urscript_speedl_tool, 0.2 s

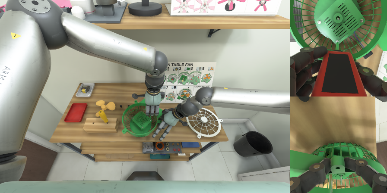R 88 609 306, -46 88 13, -26 0 -97, 13, tips 0 -17 144, 23 95 135, 0 13 146, -23 95 135. L 34 515 342, -1 100 3, 0 -3 100, 36, tips 0 25 144, 23 -25 147, 0 -28 146, -23 -24 146. Base. Head 0 50. Camera 700, 0 77 64, 100 0 0

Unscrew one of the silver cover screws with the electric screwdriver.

speedl(in_tool([0.000, 0.000, 0.000, 0.00, 0.00, 0.00]), a=5) # right
rq_move(255) # right
set_thumb([0.000, 0.000, 0.000]) # right
set_index([0.000, -0.017, 0.011]) # right
set_middle([0.000, 0.000, 0.000]) # right
set_ring([0.000, -0.023, 0.015]) # right
speedl(in_tool([0.000, -0.003, 0.019, 0.00, 0.00, 0.00]), a=5) # left
rq_move(212) # left
set_thumb([0.000, 0.000, 0.000]) # left
set_index([0.000, 0.000, 0.000]) # left
set_middle([0.000, 0.000, 0.000]) # left
set_ring([0.000, 0.000, 0.000]) # left
set_base([0.000, 0.000, 0.00])
set_head([0.00, 0.00])
